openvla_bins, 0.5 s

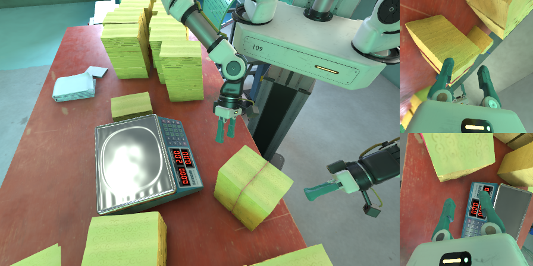R 76 7 610, -7 92 38, -64 25 -73, 45. L 277 149 508, -83 47 30, -41 -14 -90, 45. Camera 708, 2 -60 -80

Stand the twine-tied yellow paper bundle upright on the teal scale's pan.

128 171 141 128 127 127 159 99 160 160 128 128 128 159
